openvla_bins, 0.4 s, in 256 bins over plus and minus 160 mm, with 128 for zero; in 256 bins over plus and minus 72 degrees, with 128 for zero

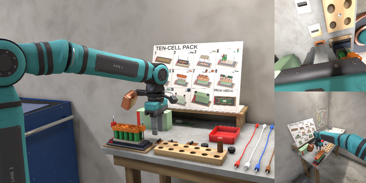R 81 153 1113, 6 98 18, -52 19 -83, 36. Base. Camera 412, -7 -98 -19

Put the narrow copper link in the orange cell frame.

128 133 129 128 128 128 85 128 128 128
